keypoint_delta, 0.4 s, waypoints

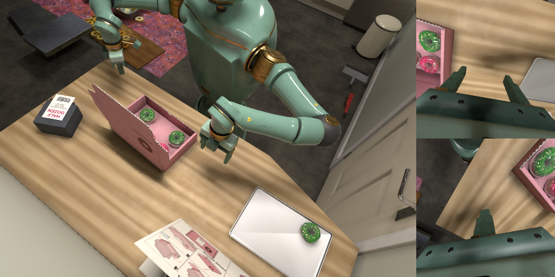R -291 758 772, 1 100 0, 27 0 -96, 0. L 85 737 398, -2 100 -3, 82 0 -58, 84. Base. Camera 873, 7 85 52, 100 -8 0

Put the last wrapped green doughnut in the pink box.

R500500500499500500499500500 L631509403482499481521502522 B500500500
